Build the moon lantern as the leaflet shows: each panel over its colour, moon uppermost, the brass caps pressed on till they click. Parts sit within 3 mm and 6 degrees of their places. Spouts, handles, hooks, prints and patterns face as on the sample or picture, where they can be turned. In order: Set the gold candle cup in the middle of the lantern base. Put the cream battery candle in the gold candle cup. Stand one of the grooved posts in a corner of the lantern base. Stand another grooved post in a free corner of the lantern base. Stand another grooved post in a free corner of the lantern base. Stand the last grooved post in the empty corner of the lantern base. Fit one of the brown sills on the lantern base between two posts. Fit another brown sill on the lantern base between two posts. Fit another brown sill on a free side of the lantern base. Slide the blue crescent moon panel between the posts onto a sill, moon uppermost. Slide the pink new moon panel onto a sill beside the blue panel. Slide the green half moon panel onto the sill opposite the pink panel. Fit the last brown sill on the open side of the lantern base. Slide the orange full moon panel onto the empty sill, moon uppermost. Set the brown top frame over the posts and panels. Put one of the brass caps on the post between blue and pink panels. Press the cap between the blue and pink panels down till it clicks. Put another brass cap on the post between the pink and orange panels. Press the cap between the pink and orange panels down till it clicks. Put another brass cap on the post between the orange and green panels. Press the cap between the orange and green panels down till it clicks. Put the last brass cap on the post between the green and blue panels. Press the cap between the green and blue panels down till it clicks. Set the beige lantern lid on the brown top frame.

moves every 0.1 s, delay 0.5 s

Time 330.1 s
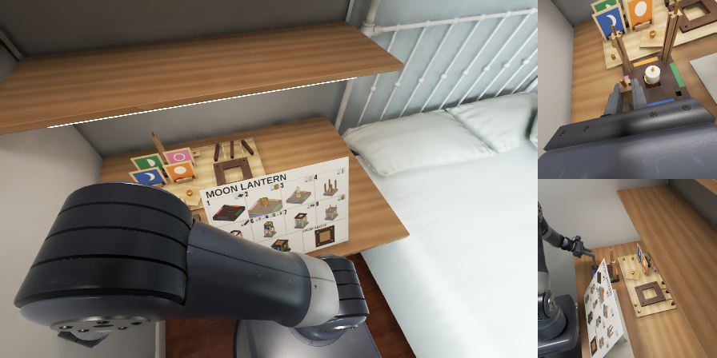C552 R414648308482560578597499523017e472545266

hold
R503492494
R504485488
R505479485500502501500
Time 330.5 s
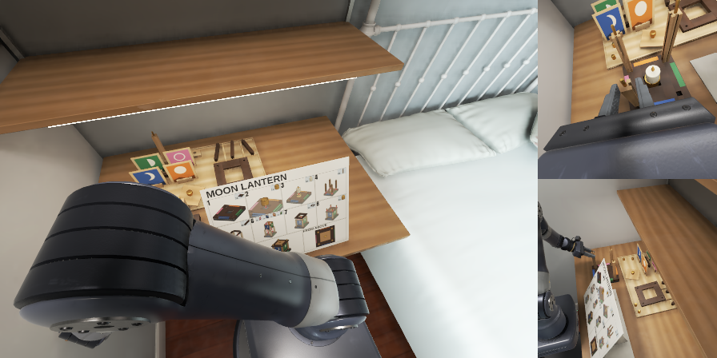C552 R414648308482560578597500523030e473544266

R505478487500503501504
R502477496500505502500
R499479509501507503500
R495485526501507503500
R491491539501506503500
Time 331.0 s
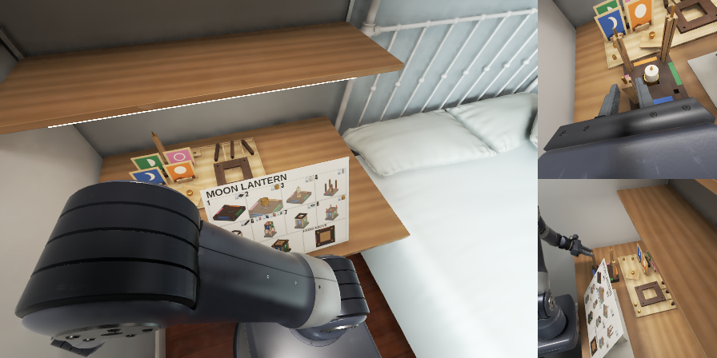C552 R415644304482560578597500523030e475543265

R489497547500505503500
R489500550
R489502553499501501500
R490504554
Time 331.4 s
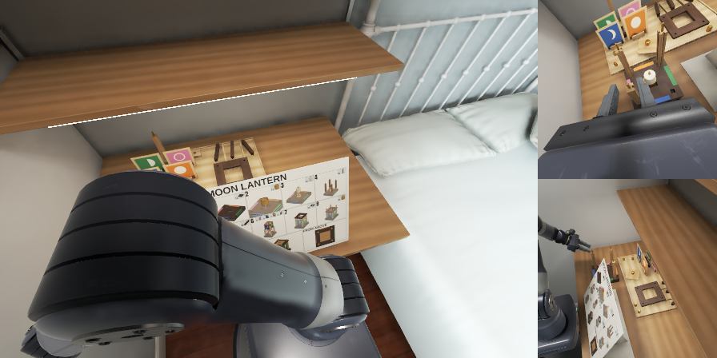C552 R415635305486558580599503514034e480539264

R491505552499499500500
R491504552498498500500
R492504552497497499500
R492505553497496498500
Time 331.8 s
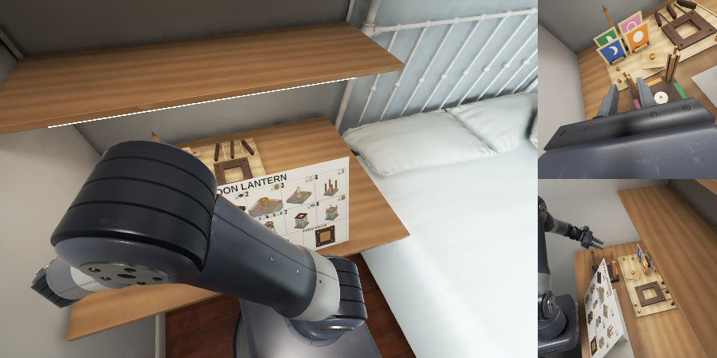C552 R410634326490558581599506508034e477541273

R491507553497495498500
R491508551497494499500
R490507552497494499500
R490507552497494498500
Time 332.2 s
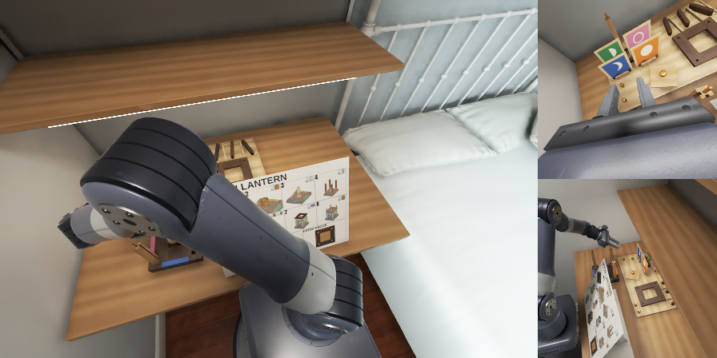C553 R406636349489561579599506509034e474544284

R490508552497494498500
R491507549498495498500
R492506546498495498500
R493506542498495499500
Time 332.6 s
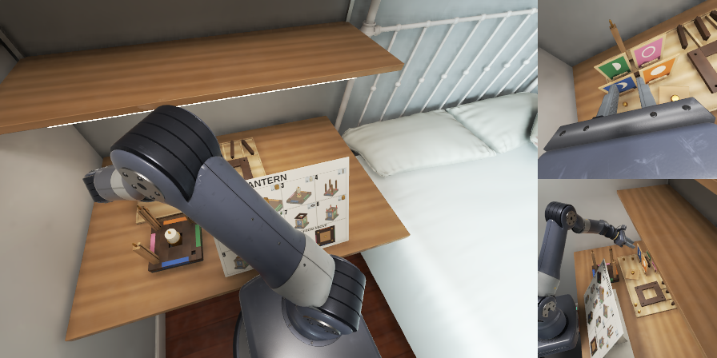C553 R402640372485565575599504516034e472550297

R495504532499496499500
R497502520499498499500
R498500508
R500499502
